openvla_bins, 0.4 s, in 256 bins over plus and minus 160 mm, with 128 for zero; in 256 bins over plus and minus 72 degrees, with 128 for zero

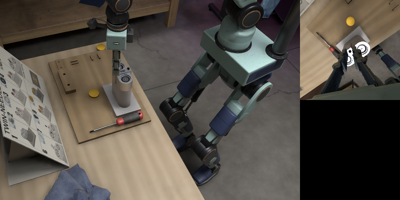R -116 -112 1193, -9 63 77, -1 -77 64, 16. Camera 1851, 9 -63 -77

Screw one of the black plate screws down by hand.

128 128 129 128 128 128 15
